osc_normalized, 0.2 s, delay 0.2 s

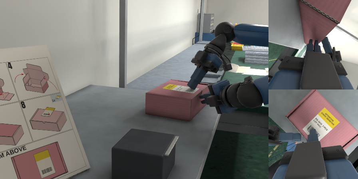R 451 -8 91, 35 49 -80, 83 -56 1, 0. L 393 29 58, 70 -64 -31, 41 0 91, 7. Base. Camera 158 1086 358, 41 -87 -25, -90 -43 2

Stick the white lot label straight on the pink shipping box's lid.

[0.000, -0.015, 0.049, 0.000, 0.000, 0.000, 0.96, -0.021, 0.015, 0.056, 0.000, 0.000, 0.000, 0.82, 0.000, 0.000, 0.000]
